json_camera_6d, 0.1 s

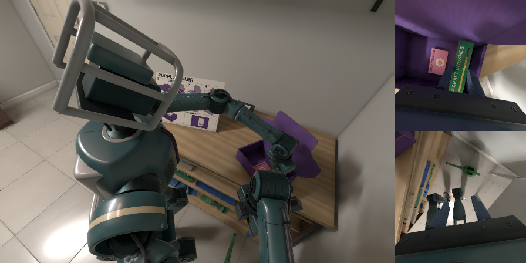R 140 257 503, -3 70 71, 19 70 -69, 52. L 362 171 793, 23 59 77, 42 66 -63, 34. Base. Camera 776, 3 -71 -71
{"right": {"position": [0.140, 0.257, 0.503], "rotation": [0.980, -0.118, 0.157, 0.194, 0.702, -0.685], "gripper": 0.052}, "left": {"position": [0.362, 0.171, 0.793], "rotation": [0.881, -0.464, 0.096, 0.415, 0.658, -0.628], "gripper": 0.034}, "base": [0.000, 0.000, 0.000]}

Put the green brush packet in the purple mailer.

{"right": {"position": [0.139, 0.257, 0.503], "rotation": [0.980, -0.119, 0.157, 0.195, 0.702, -0.686], "gripper": 0.052}, "left": {"position": [0.363, 0.192, 0.815], "rotation": [0.880, -0.465, 0.096, 0.416, 0.658, -0.628], "gripper": 0.031}, "base": [0.000, 0.000, 0.000]}
